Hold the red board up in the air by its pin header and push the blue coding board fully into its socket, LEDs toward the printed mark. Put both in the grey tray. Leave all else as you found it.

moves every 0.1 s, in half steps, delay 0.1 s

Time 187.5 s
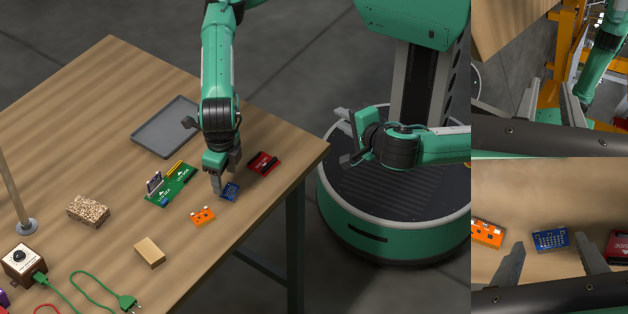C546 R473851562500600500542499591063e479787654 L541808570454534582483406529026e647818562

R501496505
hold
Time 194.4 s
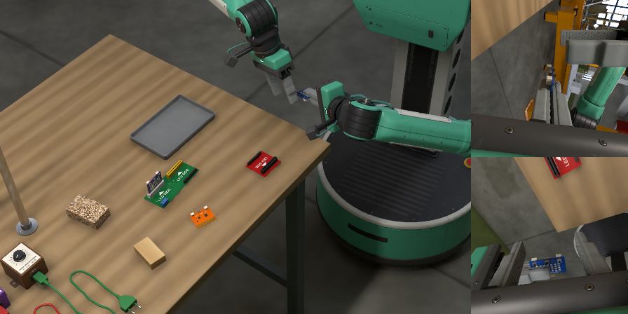C546 R510817595527594481450531581063e458778691 L526815601451534580487406531001e640827566

R441558466506482520500 L538424500474488524500
R446578465510482522500 L522454499472490523500
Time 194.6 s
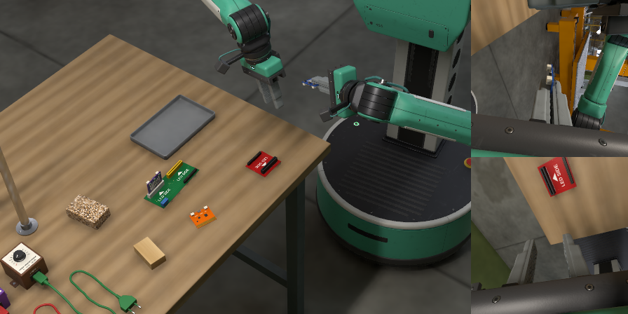C546 R502823591521597486441524577024e460780686 L532804601443537573495409542001e648822563

R452586468510480522500e518518452 L505484496472490523500e526484492
R461592476510480522500e518518455 L498498496470490522500
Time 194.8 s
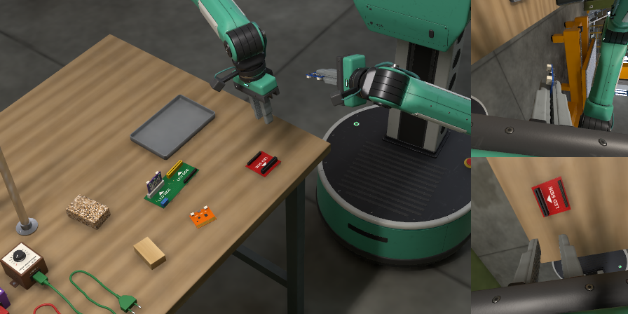C546 R496833587514599491434516573024e462782681 L532803600437540566501414552001e652820562

R473590483511480521500 L499500497470492519500
R485576493510482518500 L499500497473492517500
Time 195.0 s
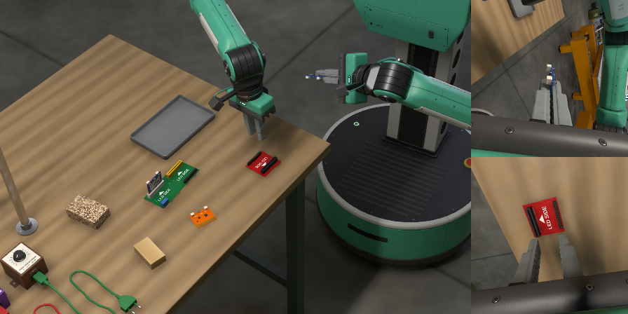C546 R493840586508600495429509570024e462783679 L532803600433542561504420559001e653819562

R494560501508486514500 L499500497477494514500
R501532503504492509500 L500498500486496508500
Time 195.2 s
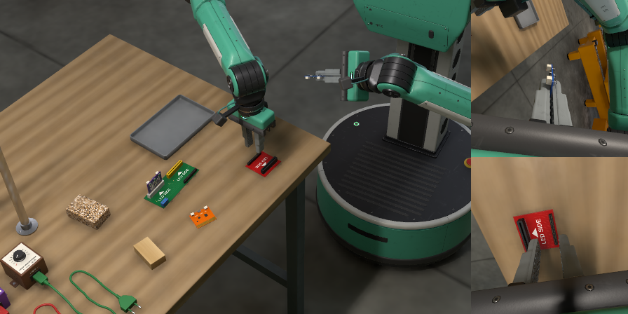C546 R492848585503600499424502565024e464785675 L531803600429543555507426567001e655818562

L502498501496498502500
hold
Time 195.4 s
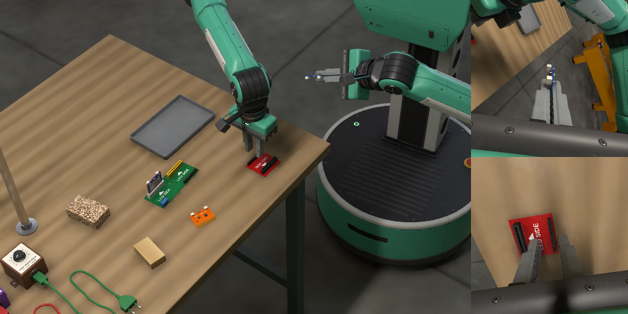C546 R492851585500600500422500563024e465787674 L531803599427544552508429570001e656818561

hold
R495520501500502500500
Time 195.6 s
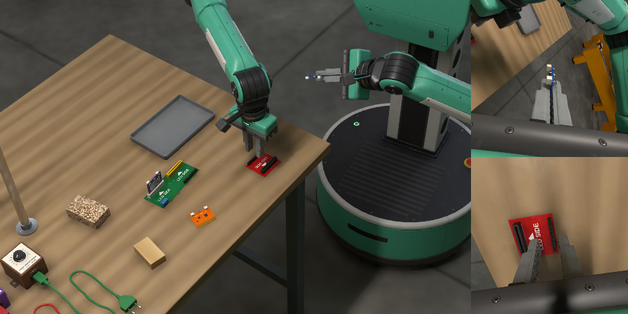C546 R492851585500600500422500563024e465787674 L531803599427543553508429570001e656818562

R490540501
R493536500
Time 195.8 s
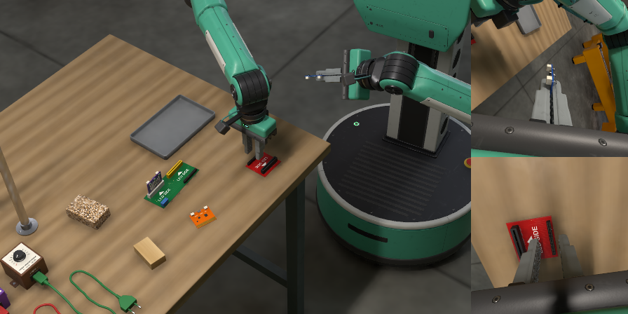C546 R490856585500600501423499564024e465789674 L531803599427543553508429570001e656818562

R500520500
R502508501
